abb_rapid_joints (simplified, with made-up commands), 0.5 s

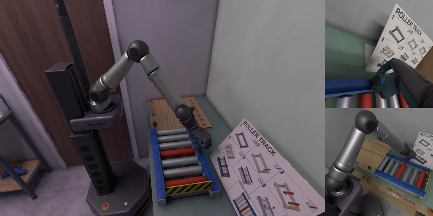R joints 20 49 -11 92 64 7 -57, 597 -271 108, 0 1 -100, 87 -49 0, 24, tips 14 24 124, 19 63 126, 8 62 125, -10 40 61, -21 40 55. Torso joints 735. Base. Camera 325 -833 745, 9 83 -55, 99 -13 -3
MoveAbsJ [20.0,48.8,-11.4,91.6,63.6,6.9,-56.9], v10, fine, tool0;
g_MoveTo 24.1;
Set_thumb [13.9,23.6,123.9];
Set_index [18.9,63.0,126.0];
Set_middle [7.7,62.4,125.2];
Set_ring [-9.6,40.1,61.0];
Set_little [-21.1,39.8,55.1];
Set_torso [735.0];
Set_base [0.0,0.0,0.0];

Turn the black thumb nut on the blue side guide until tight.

MoveAbsJ [-18.8,72.4,-64.0,86.5,56.4,30.5,20.4], v500, fine, tool0;
g_MoveTo 9.1;
Set_thumb [20.4,66.7,104.7];
Set_index [19.9,36.3,115.0];
Set_middle [4.8,40.4,113.3];
Set_ring [-9.6,40.7,57.5];
Set_little [-21.3,41.0,52.1];
Set_base [-0.1,0.0,0.0];
